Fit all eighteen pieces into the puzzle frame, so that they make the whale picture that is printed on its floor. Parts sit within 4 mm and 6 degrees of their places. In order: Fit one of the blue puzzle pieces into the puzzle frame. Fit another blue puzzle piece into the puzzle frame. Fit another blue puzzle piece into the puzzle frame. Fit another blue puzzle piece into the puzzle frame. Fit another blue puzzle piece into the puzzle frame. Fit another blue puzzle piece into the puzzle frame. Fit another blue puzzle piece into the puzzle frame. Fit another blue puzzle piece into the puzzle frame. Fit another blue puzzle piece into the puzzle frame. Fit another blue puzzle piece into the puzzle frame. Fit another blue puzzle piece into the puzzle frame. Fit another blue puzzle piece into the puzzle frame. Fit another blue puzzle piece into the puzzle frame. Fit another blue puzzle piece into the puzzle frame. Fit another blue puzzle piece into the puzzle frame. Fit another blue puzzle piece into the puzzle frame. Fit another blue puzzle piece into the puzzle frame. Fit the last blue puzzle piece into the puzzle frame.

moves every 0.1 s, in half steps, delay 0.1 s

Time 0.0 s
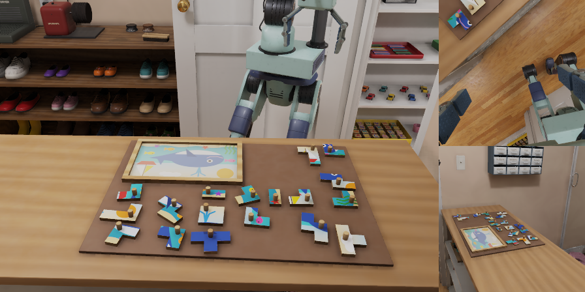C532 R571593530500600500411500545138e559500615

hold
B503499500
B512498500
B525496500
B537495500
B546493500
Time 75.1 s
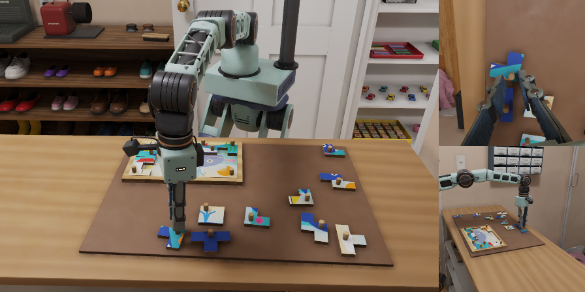C532 R480639402496600499473500596024e501566489

R500512500
R500526500
R499528498
R499522498
R500512500
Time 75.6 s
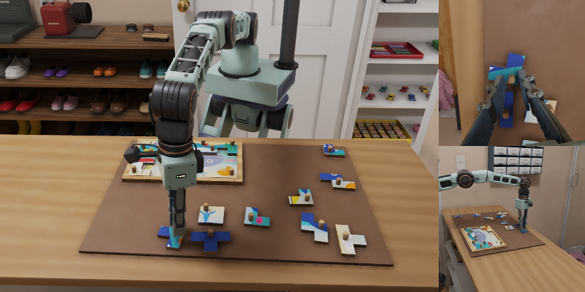C532 R480644401496600498472501596024e501567489

hold
hold
hold
R500500500500500500476
hold
hold
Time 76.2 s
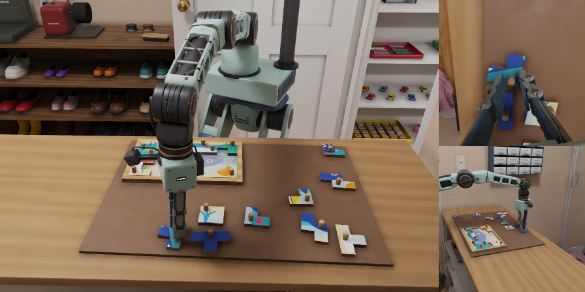C532 R480645402496600498472501596019e501567489

hold
hold
hold
R500496500
R500482500
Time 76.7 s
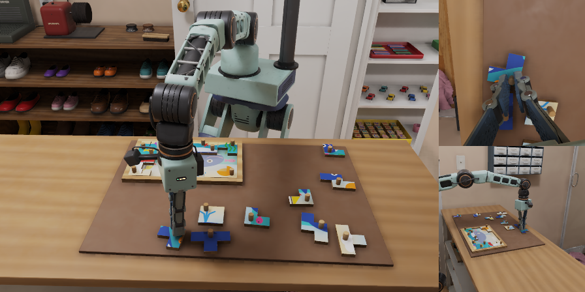C532 R480645402496600498472501596010e501567489

R500468500
R500458506500496500500
R496456514501490502500
R490466535501478502500
R486480554500468500500
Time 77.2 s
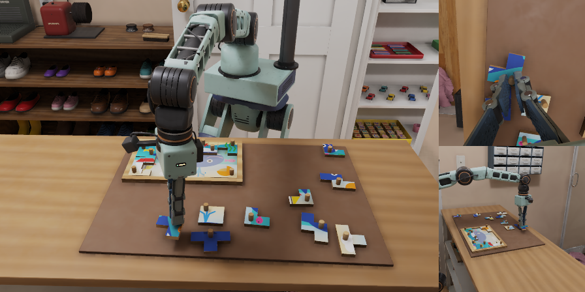C532 R480636403495600498469500595010e501562490

R484490573500458500500
R479496592502446499500e468398573
R477500608502436499500
R475500612502434499500
R478502612503434500500
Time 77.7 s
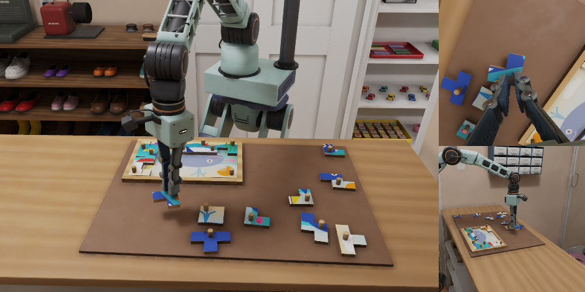C532 R474633427496600494426501567010e493528513

R478504612504432499500
R475502615504432499500
R475500612503434500500
R475502609503434500500
R475502609503432500500
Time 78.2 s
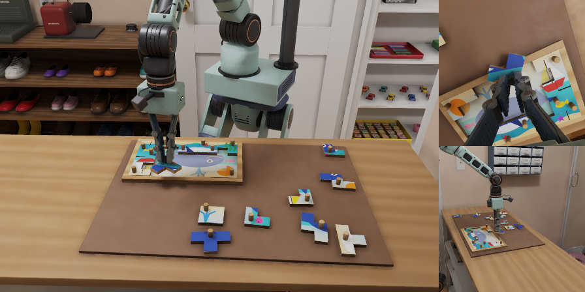C532 R469633455499600494401500517010e489516531

R476502603502436499500
R479502595502442499500
R485510571503456500500
R493526538503476500500
R498532513503490500500
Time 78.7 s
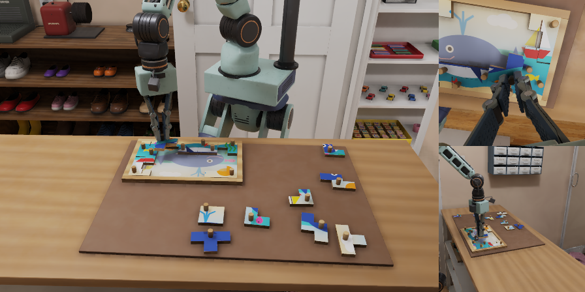C532 R463634481502600494407499462010e487509549

R500526503
R500514500500500500500
hold
hold
hold
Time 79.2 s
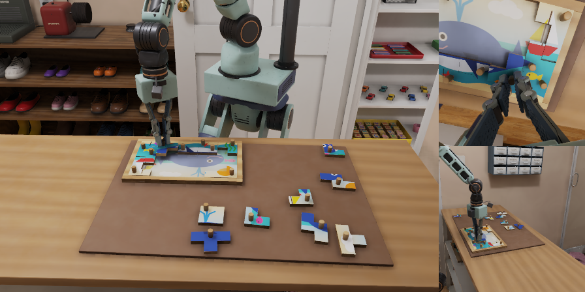C532 R463640483502600495409500458010e485511547

R499502498
R499506498500502500500
R498510501
R500512503
R498512501
R498510501
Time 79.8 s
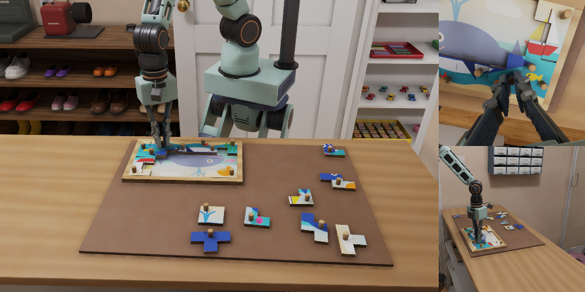C532 R463642483502600495409500459010e484511546

hold
hold
R500500500
hold
R500500500500500500513
hold
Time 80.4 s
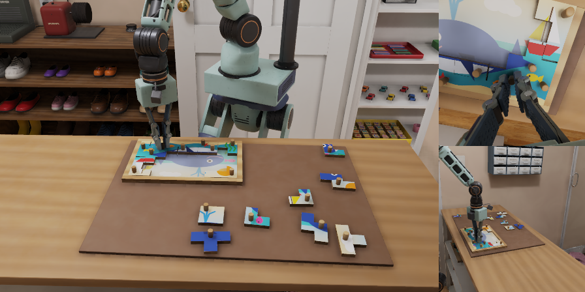C532 R462643483502600495409500459011e483512546

hold
hold
R500498500
R500482500
R502466499
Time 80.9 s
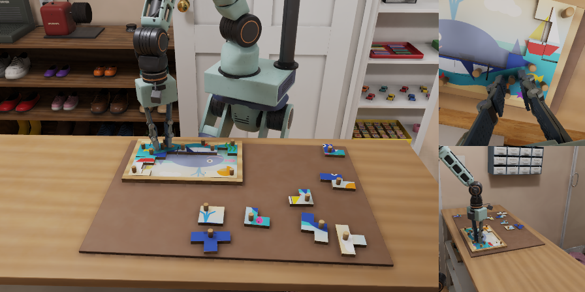C532 R462642483502600495409500459024e484511546

R512462495e513488518
R524468487
R546480473
R570488458
R590496445503502500500
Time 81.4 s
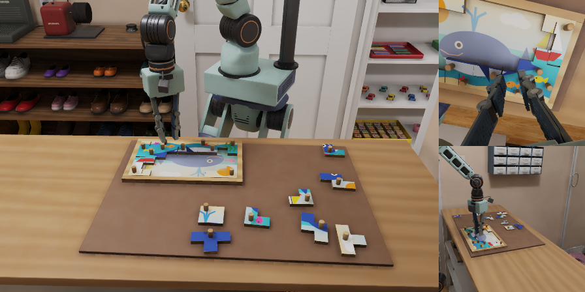C532 R472634477502600495409500459024e489509547

R601500439
R606502437
R606500439501500502500
R608500438
R606500437
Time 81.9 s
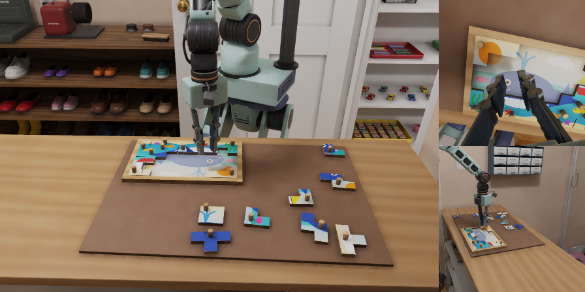C532 R498634462501600497408500460024e495511536

R605500438
R608500438500502500500
R603500439
R603500439500500500500
R603504439502500499500
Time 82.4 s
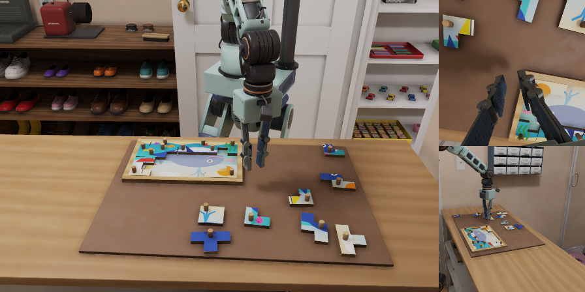C532 R527634445501600498408500461024e505518520

R605512438
R595516444500502500500
R580516455
R556514467
R534512478
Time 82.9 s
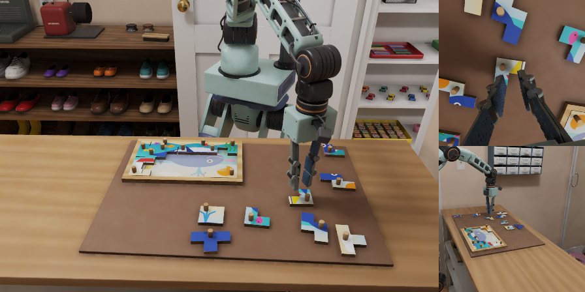C532 R552638430500600500407500462024e518532504

R515506490
hold
hold
hold
R500514500
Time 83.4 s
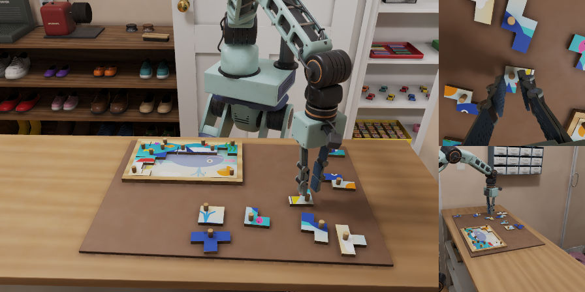C532 R555639428500600500407500462024e521535502

R500528500
R500530500
R500520500e493510492
R500510500
hold
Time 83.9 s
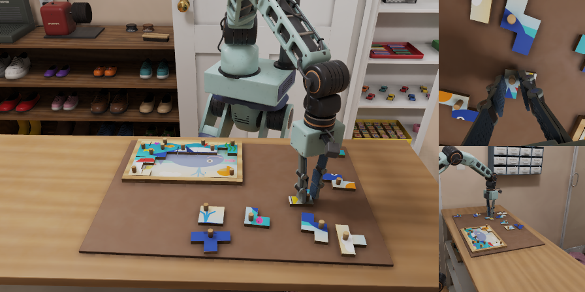C532 R555645428501600500407500462024e520537500

R500500500
hold
R500500500500500500476
hold
hold
hold
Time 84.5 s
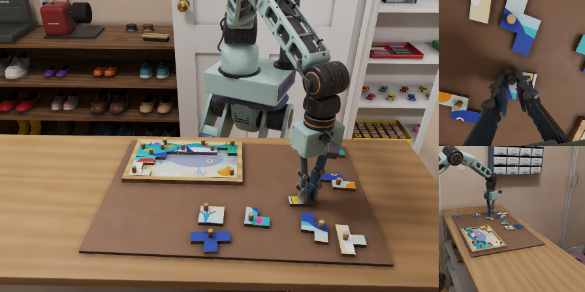C532 R555645428501600500408500462011e520537500

hold
hold
R500498500
R500484500
R498466501
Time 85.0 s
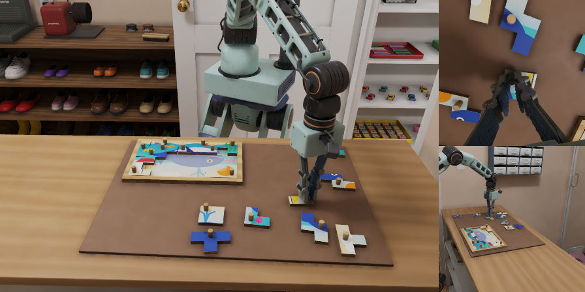C532 R555644428501600500408500462010e520537500

R491456502
R480456507
R455466515
R429480525
R407492533
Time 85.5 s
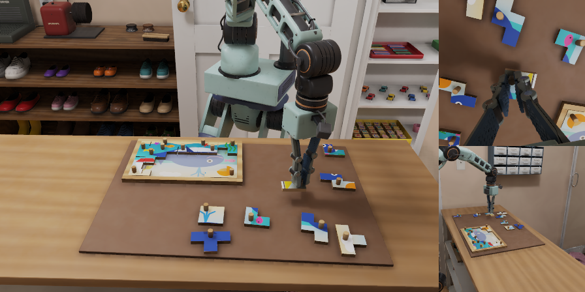C532 R545634431501600499407500462010e514529507

R395498538
R392498538501502502500
R392500538
R391500539
R392500538
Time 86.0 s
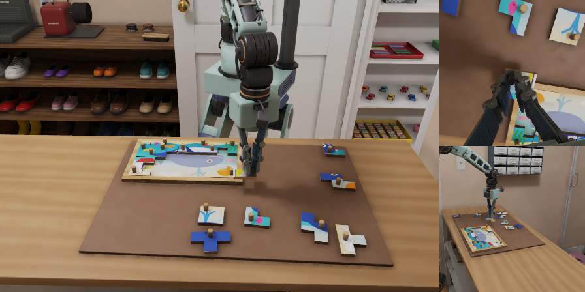C532 R519633441500600499407500463010e504522516

R392500538
R391500539500502500500e452490536
R391500539
R392500538
R391500536
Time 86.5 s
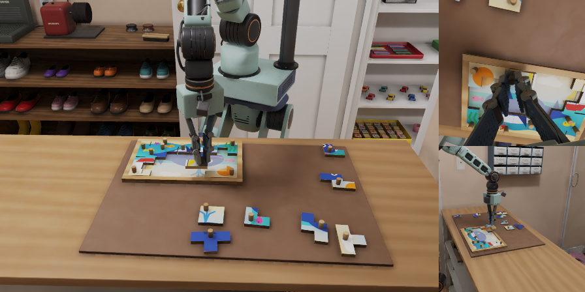C532 R486633453501600499407500463010e490517529

R394500537
R403502534501502502500
R419506528
R449520518
R475532508
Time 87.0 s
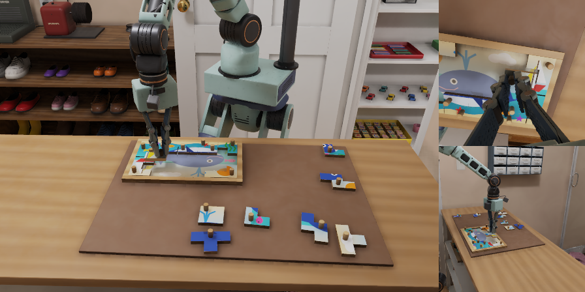C532 R463635461500600499407500464010e482518534

R494530502
R500518500
R502508499
hold
hold
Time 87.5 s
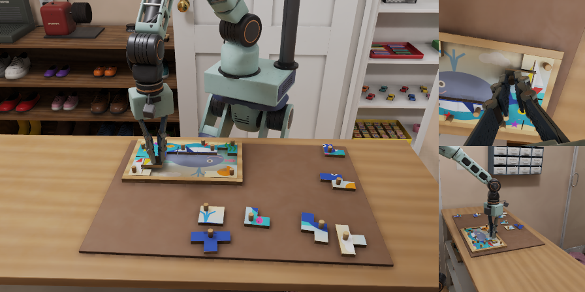C532 R462640461500600499407500464010e480520532

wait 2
R500502503
R500506503
R498510501
R500512500
R500512500
R497510500
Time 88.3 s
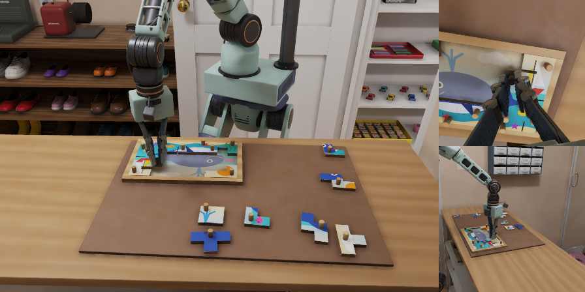C532 R462642462500600499407500464010e480521532

R497506500
hold
hold
R500500500500500500513
hold
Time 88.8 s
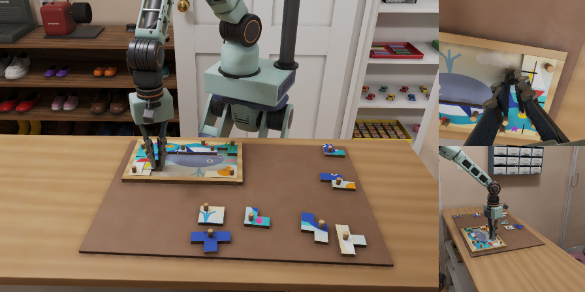C532 R462643462500600499407500464010e479521531

hold
hold
R500490500
R500472500
R506462498
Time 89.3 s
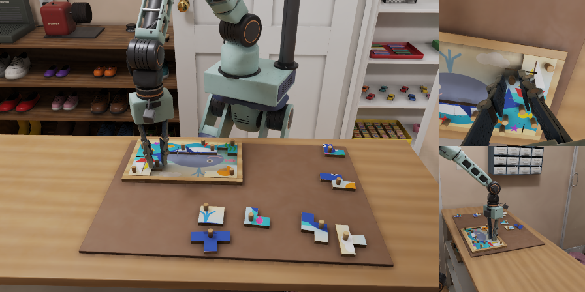C532 R462643462500600499407500464024e479521531

R515464493499502498500
R535474480499506498500
R561484463499510498500
R586492449497512500500
R601498439497514500500
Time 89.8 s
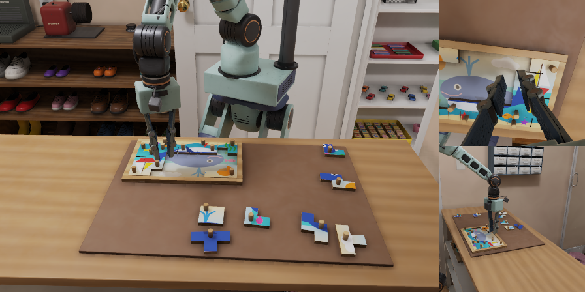C532 R469635457501600498405500468024e484518532

R608500435497516500500
R611502435496516498500
R611500435496516498500
R608500435496516498500
R608500435496516498500e543526455
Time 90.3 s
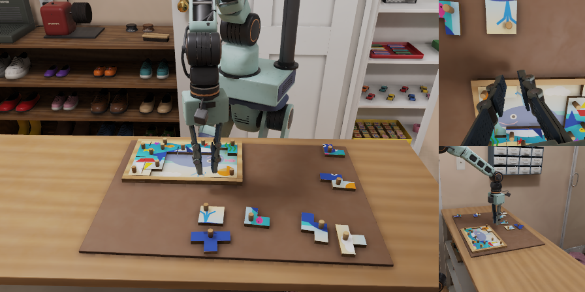C532 R498634440501600496402500483024e496521520

R609500437496516498500e544530453
R608500435494516500500
R606500437494514500500
R608500435494514500500
R610500434494516500500
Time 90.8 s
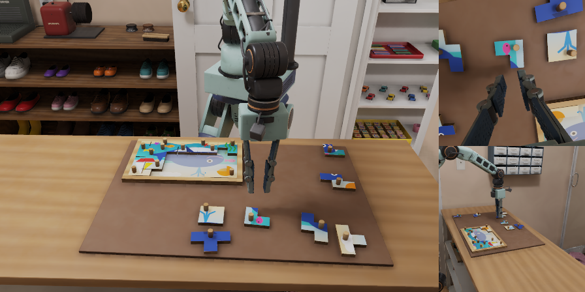C532 R528634422500600492400500498024e510530506

R609502437496516498500
R609506437496516498500
R603512439494514500500
R596516443494512500500
R570516455496510501500
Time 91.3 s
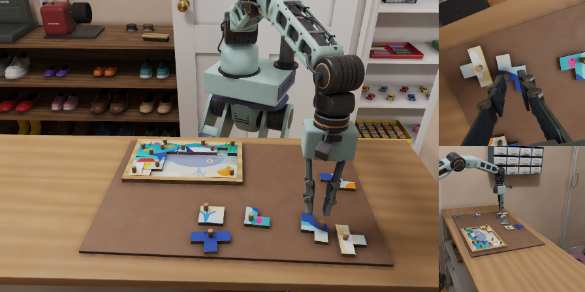C532 R558636404499599490401501513024e531550493

R543512470497506500500
R522506483497504500500
R509502492
hold
hold
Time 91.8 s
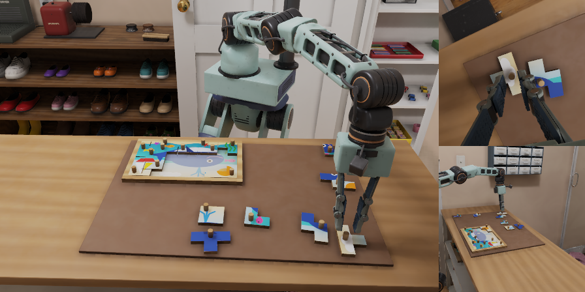C532 R569639397498599488402500518024e542568489

hold
R499514498
R499526498
R500528500
R500520500499500498500
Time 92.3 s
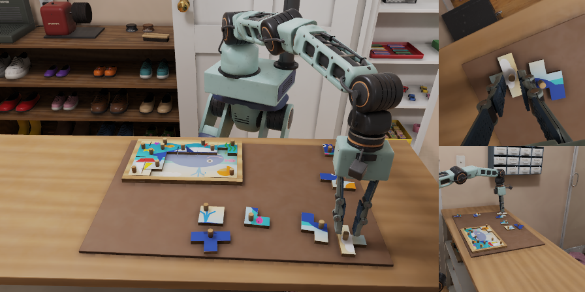C532 R569642397498599488402500518024e542569489

R500510500
hold
hold
R500500500500500500476
hold
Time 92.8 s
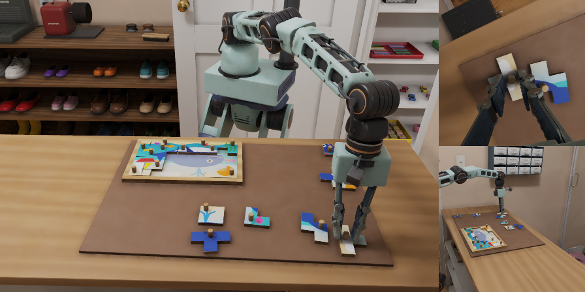C532 R569644397499599488402501518024e541567489

hold
hold
hold
hold
R500492500
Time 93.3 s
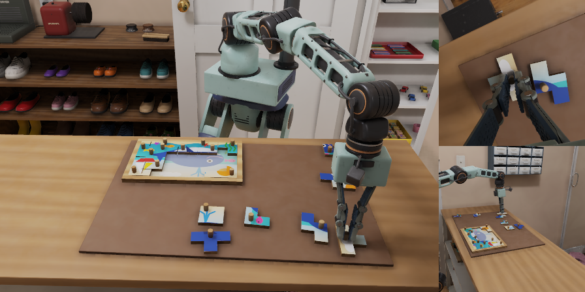C532 R569644397499599488402501518010e541567489

R500476500
R496460501500498500500
R491454505500496500500
R475462514500488500500
R451474526500478500500
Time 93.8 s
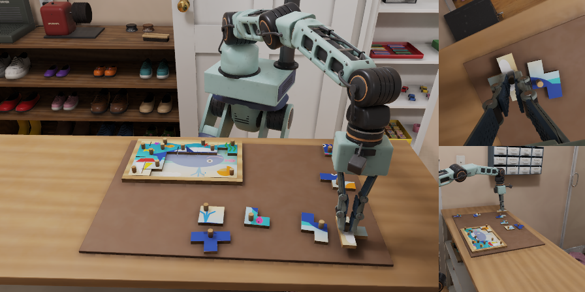C532 R568637398499599487401501517010e540564490

R428484539500468500500
R411492551502460499500e408410535
R401498557503454500500e405426537
R394502561503452500500e408438540
R397502561503452500500e415450542
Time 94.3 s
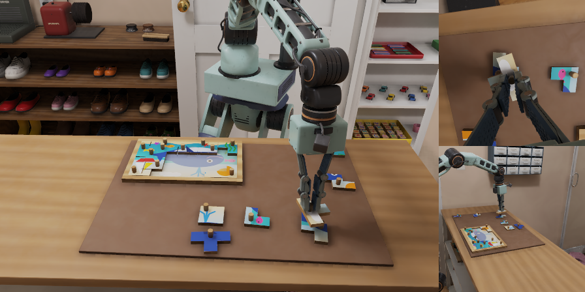C532 R547633409503599487401500484010e520539499

R395502559501452502500e419460544
R395500559501452502500
R395500559503452500500
R394500558503450500500
R394502558503450500500
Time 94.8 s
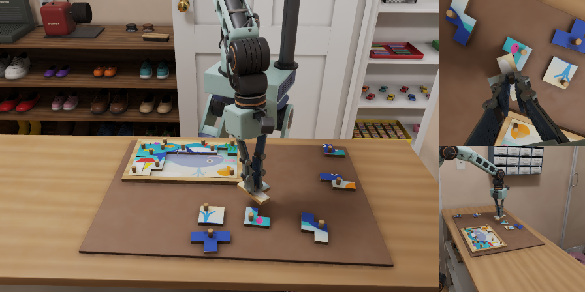C532 R519633425508599489418500442010e497528512

R395502559501450502500
R397500558500452500500
R395500559501452502500
R392502559503452500500e436506545
R398502557503452500500e437510544
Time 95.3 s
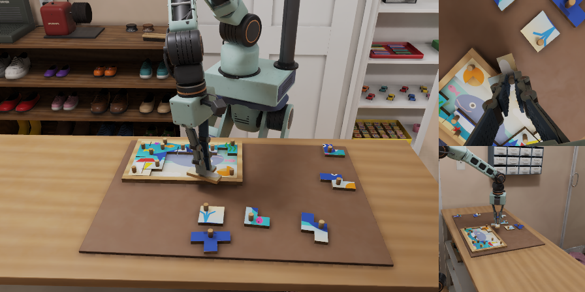C532 R490633442511599493453499412010e480525525

R409502550500458500500
R426506540500466500500
R457522524500480500500
R482534510501490502500
R497528503
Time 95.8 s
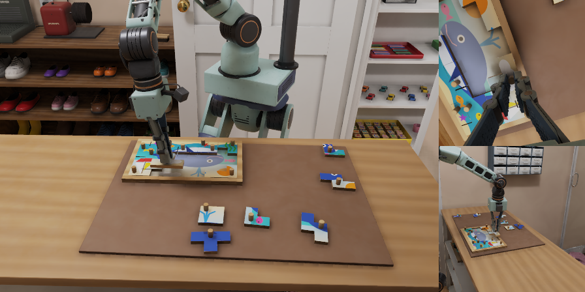C532 R469635454513599497485499401010e467528535

R500516500
hold
hold
hold
R500502500
R502504499
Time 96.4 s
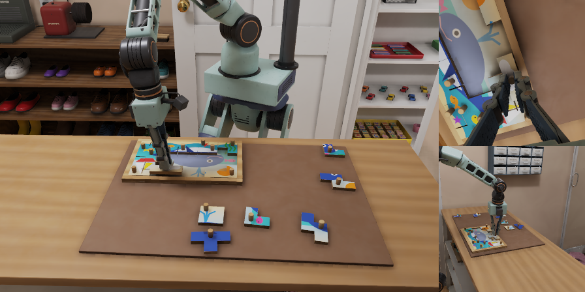C532 R468640454513599498487500401010e466529533

R500510497
R499512498
R497512500
R499510498
hold
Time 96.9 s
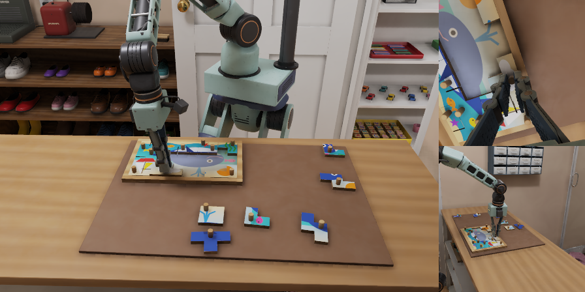C532 R468642454513599498487500401010e466531533

R500502500
hold
hold
R500500500500500500514
hold
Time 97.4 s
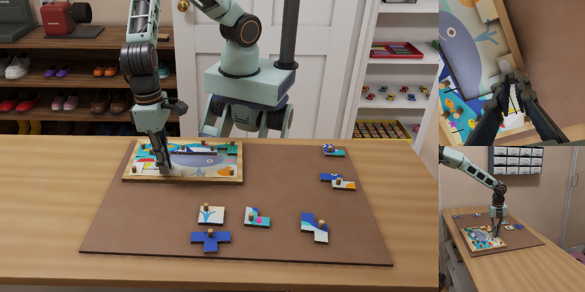C532 R468643454513599498487500401010e465531532

hold
hold
hold
hold
R500490500
R500474500
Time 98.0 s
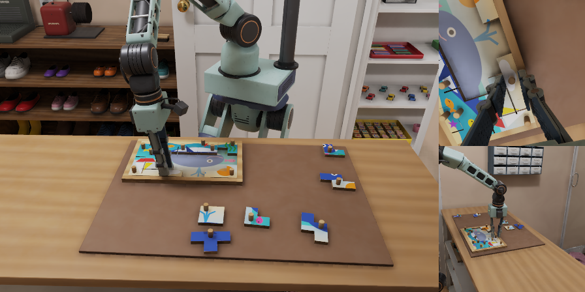C532 R468643454513599498487500401025e465531532

R505464496
R513464494
R532474482500498500500
R559484470501498502500
R581492456501498504500
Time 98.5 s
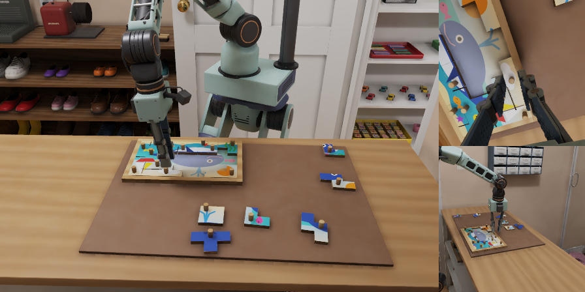C532 R471635452513599498487499401025e468528533

R596496449500498506500
R602498446
R603500445500498503500
R603502445500496503500
R606502445498496504500
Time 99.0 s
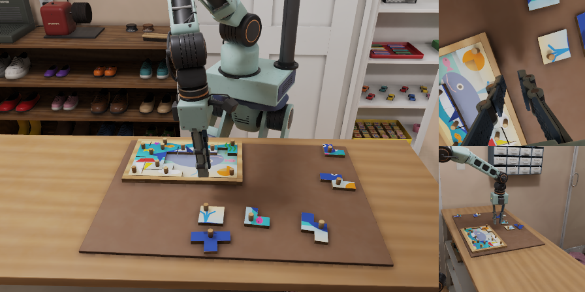C532 R499634437509600499489500401025e483531516

R605500443498498504500
R603498445501498504500e558534444
R602500446501498504500e561542445
R602500446498498504500
R604504446498498504500
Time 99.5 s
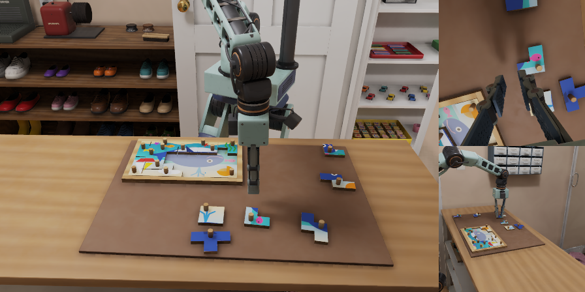C532 R528634422505600500492501400025e500541500

R606510445498498504500
R599518446
R588518452498496501500
R566516464497496503500
R543514476
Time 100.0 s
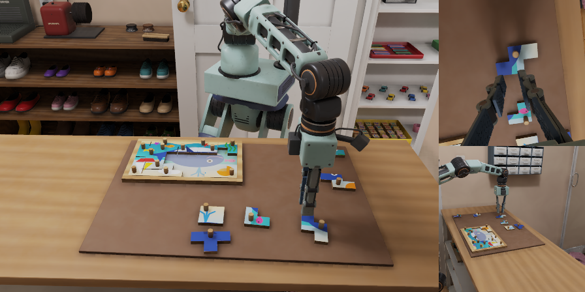C532 R552637409502600501494501400025e520556490

R521508487
R508502493
hold
R500500500500500500500
R500500500
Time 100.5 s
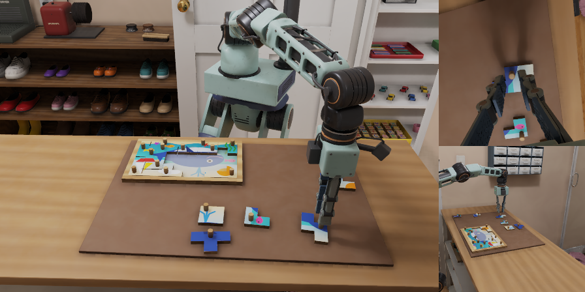C532 R558639405501600499495500400025e528562488

hold
hold
R500514500
R499526498
R499528498
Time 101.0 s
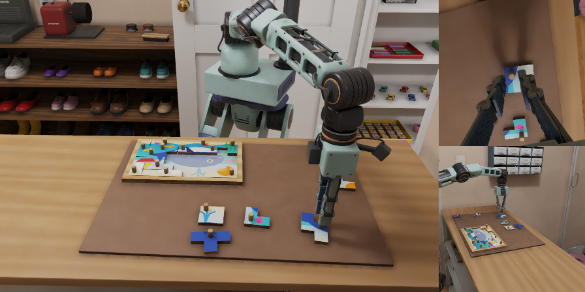C532 R558640405501600500495500400025e528563488

R500522500
R500512500
hold
hold
hold
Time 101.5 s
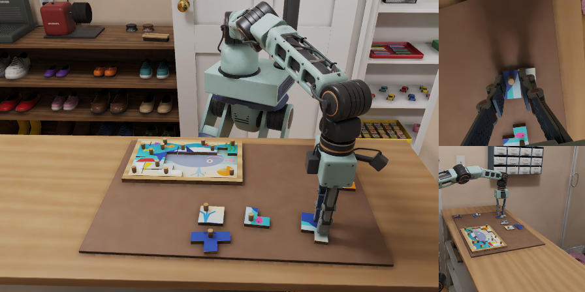C532 R558645405501600500495500400025e527565487

R500500500500500500476
hold
hold
hold
hold
hold
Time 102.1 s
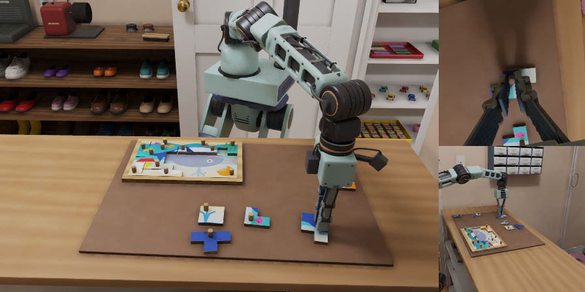C532 R558645405501600500495500400011e527565487

R500498500
R500484500
R500466500
R494456505
R485456513
